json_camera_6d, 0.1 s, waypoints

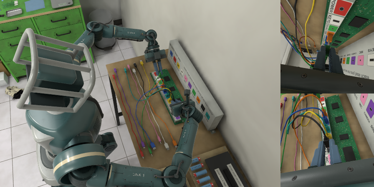R 177 45 1207, -25 -24 94, 94 -27 19, 12. L 107 -114 1312, 24 96 11, 95 -26 19, 10. Base. Camera 1112, 0 -57 -82
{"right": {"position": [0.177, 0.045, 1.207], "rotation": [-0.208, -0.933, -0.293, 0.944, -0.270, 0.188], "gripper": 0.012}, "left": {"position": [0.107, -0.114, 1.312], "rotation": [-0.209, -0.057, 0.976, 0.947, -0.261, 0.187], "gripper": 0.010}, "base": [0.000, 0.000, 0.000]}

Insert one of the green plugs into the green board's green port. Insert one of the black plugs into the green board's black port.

{"right": {"position": [0.179, 0.050, 1.222], "rotation": [-0.188, -0.912, -0.364, 0.944, -0.270, 0.189], "gripper": 0.000}, "left": {"position": [0.114, -0.104, 1.326], "rotation": [-0.189, 0.012, 0.982, 0.947, -0.263, 0.185], "gripper": 0.000}, "base": [0.000, 0.001, 0.000]}
